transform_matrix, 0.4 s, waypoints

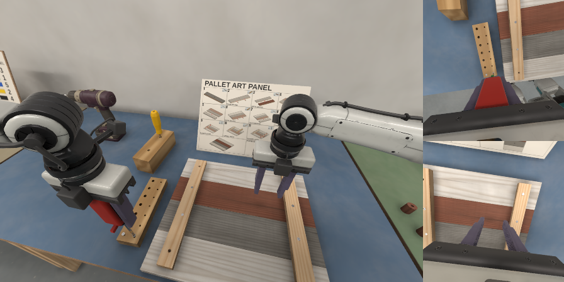R 439 -167 88, 0 0 -100, -21 -98 0, 54. L 335 206 139, 1 0 -100, -21 -98 0, 42. Base. Head 0 40. Camera 155 0 516, 77 0 -64, 0 -100 0
right matrix: 0.978 -0.210 0.002 0.439 -0.210 -0.978 0.000 -0.167 0.002 -0.001 -1.000 0.088; gripper: 0.054
left matrix: 0.978 -0.208 0.007 0.335 -0.208 -0.978 0.000 0.206 0.007 -0.001 -1.000 0.139; gripper: 0.042
base: 0.000 0.000 0.000
head: -0.001 0.699

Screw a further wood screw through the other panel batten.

right matrix: 0.978 -0.211 0.002 0.439 -0.211 -0.978 0.001 -0.166 0.002 -0.002 -1.000 0.088
left matrix: 0.978 -0.208 0.003 0.338 -0.208 -0.978 0.000 0.204 0.003 -0.001 -1.000 0.162; gripper: 0.032
head: -0.002 0.699
